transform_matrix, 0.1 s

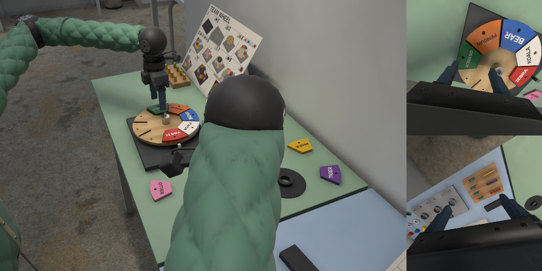R 598 -265 287, 0 0 -100, 11 99 0, 110. L 588 456 93, 0 0 -100, 20 -98 0, 69. Base. Camera 474 -559 706, 20 77 -60, 97 -26 -1
right matrix: -0.994 0.111 -0.001 0.598 0.111 0.994 -0.001 -0.265 0.001 -0.002 -1.000 0.287; gripper: 0.110
left matrix: 0.979 0.204 -0.002 0.588 0.204 -0.979 -0.002 0.456 -0.002 0.001 -1.000 0.093; gripper: 0.069
base: 0.000 0.000 0.000

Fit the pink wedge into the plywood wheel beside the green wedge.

right matrix: -0.994 0.111 -0.001 0.598 0.111 0.994 0.000 -0.266 0.001 0.000 -1.000 0.287
left matrix: 0.908 0.419 -0.002 0.578 0.419 -0.908 -0.003 0.398 -0.003 0.002 -1.000 0.119
